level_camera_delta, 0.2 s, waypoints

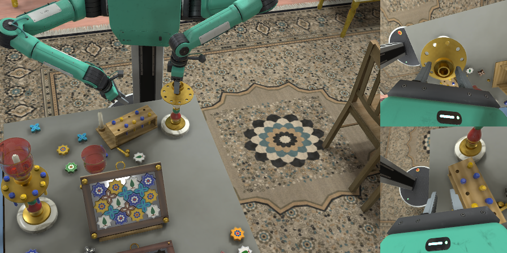R -199 1378 1356, 53 81 23, 41 0 -91, 34. L 35 1234 1312, 0 100 -1, -11 -1 -99, 62. Base. Camera 2298, 5 75 66, 100 -7 0

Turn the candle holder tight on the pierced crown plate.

R500500500 L500499500500500500493 B500500500
